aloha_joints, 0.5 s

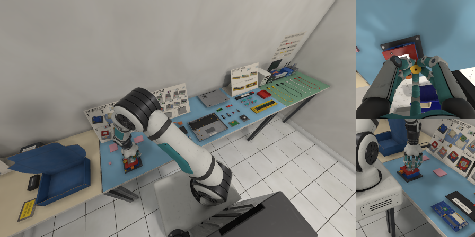R joints -39 42 109 0 29 -166, 447 317 89, 0 0 -100, -90 -43 0, 21, tips 0 -18 146, 17 -6 145, 11 15 146, -10 15 146, -16 -6 146. Torso joints 775. Base. Camera 13 160 916, 59 -25 -77, -39 -92 0
[-0.684, 0.740, 1.894, 0.000, 0.504, -2.898, 0.13, 0.000, -0.018, 0.146, 0.017, -0.006, 0.145, 0.011, 0.015, 0.146, -0.010, 0.015, 0.146, -0.016, -0.006, 0.146, 0.775, 0.000, 0.000, 0.000]

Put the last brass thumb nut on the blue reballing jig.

[-0.688, 0.764, 1.882, 0.000, 0.494, -2.937, 0.04, 0.000, -0.011, 0.143, 0.012, -0.003, 0.143, 0.007, 0.008, 0.142, -0.007, 0.007, 0.142, -0.011, -0.004, 0.143, 0.775, 0.000, 0.000, 0.000]
